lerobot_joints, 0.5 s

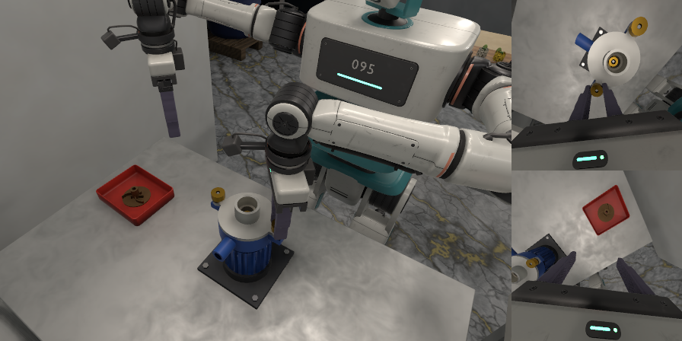R joints 115 69 -94 112 -74 105 82, 388 -336 268, 0 0 -100, -62 -79 0, 100. L joints 100 13 -89 87 -81 93 -153, 452 11 204, 0 0 -100, -73 -68 0, 27. Torso joints 347. Base. Camera 785 188 708, -59 -41 -69, -59 81 2
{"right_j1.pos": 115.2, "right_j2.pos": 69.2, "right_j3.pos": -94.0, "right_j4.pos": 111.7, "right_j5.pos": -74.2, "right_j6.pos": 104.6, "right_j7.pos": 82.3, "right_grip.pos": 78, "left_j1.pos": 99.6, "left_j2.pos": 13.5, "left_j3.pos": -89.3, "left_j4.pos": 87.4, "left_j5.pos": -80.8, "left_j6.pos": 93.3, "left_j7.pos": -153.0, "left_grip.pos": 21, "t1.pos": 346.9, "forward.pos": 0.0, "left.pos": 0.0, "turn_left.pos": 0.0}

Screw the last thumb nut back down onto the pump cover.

{"right_j1.pos": 115.2, "right_j2.pos": 69.2, "right_j3.pos": -94.0, "right_j4.pos": 111.7, "right_j5.pos": -74.2, "right_j6.pos": 104.6, "right_j7.pos": 82.3, "right_grip.pos": 78, "left_j1.pos": 100.3, "left_j2.pos": 13.5, "left_j3.pos": -90.4, "left_j4.pos": 87.4, "left_j5.pos": -80.0, "left_j6.pos": 92.4, "left_j7.pos": -130.9, "left_grip.pos": 31, "t1.pos": 347.1, "forward.pos": -0.2, "left.pos": 0.0, "turn_left.pos": 0.0}
